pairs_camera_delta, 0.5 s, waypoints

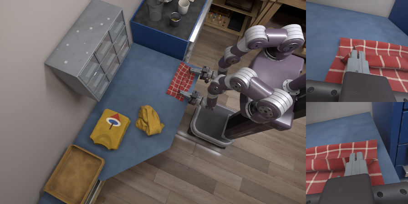R 303 -247 1319, -93 -27 25, 34 -88 32, 2. L 214 -69 1257, -86 -41 31, 49 -83 28, 2. Base. Camera 1957, 0 -33 -94

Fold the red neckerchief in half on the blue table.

R: position x=+7 y=+6 z=+8 rotation rx=+0.7 ry=-1.5 rz=+0.5 grip=-2 | L: position x=+7 y=+6 z=+8 rotation rx=+0.7 ry=-1.5 rz=+0.6 grip=-2
